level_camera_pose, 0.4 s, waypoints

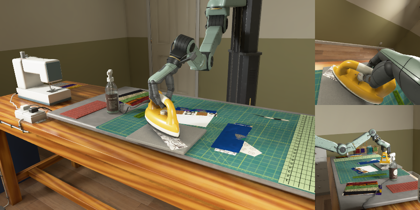R 12 320 953, 7 98 -19, -95 1 -31, 0, tips 21 48 146, 29 64 149, 5 57 145, -16 57 144. Camera 454, -1 32 95, 100 4 0
R503580488507598481405501469000t500500500i500500500m500500500r500500500

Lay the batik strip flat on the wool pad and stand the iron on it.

R503585488506598480405500469000t503525489i497476489m500498499r500496498
